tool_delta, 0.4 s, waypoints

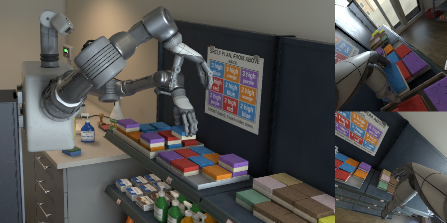R 76 317 1583, 0 100 0, 95 0 30, 104, tips 9 -10 133, 25 112 135, 7 113 135, -11 113 131. L 80 612 2069, 3 100 -1, -47 2 88, 93, tips 10 3 134, 25 -105 136, 7 -107 135, -11 -106 132. Base. Camera 733, 1 25 97, 100 -3 0

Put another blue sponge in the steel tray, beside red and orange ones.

R500500500500500500500 L531401506501500499498t499499500i500501501m500501500r499499500 B500500500
